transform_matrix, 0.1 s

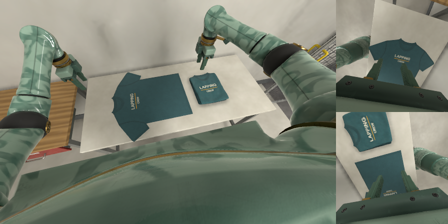R 538 -309 455, -1 0 -100, -100 3 1, 50. L 538 315 458, -1 0 -100, 100 2 -1, 50. Base. Camera 73 -14 898, 43 -10 -90, -22 -97 0
right matrix: -0.033 -0.999 -0.012 0.538 -0.999 0.032 0.002 -0.309 -0.002 0.012 -1.000 0.455; gripper: 0.050
left matrix: -0.022 1.000 -0.006 0.538 1.000 0.022 0.001 0.315 0.001 -0.006 -1.000 0.458; gripper: 0.050
base: 0.000 0.000 0.000

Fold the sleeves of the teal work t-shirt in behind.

right matrix: -0.007 -1.000 -0.004 0.541 -1.000 0.007 0.000 -0.309 0.000 0.004 -1.000 0.458
left matrix: 0.004 1.000 0.004 0.541 1.000 -0.004 0.008 0.320 0.008 0.004 -1.000 0.461
base: 0.000 0.000 -0.001
